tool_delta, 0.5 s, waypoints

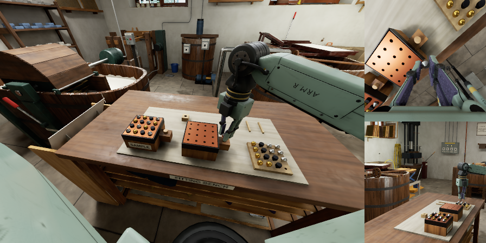R 158 316 316, 1 100 0, 57 0 -82, 18. Base. Camera 486, 0 64 77, 100 0 0

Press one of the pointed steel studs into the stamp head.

R477475502500499500482 B500500500
